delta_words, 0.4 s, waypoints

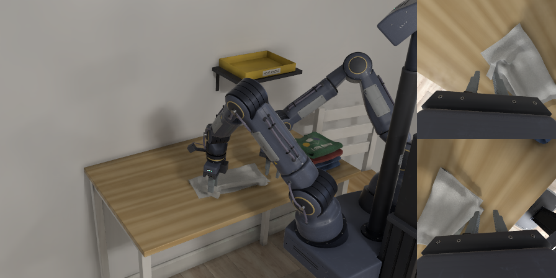R 257 929 1495, -4 99 9, 92 7 -38, 30. L 31 928 1399, -5 99 9, 34 -6 94, 30. Base. Camera 985, 1 47 88, 100 -2 0

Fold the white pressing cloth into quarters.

R right 1 up 7 tipaway 0 L left 1 up 7 near 1 tipaway 0
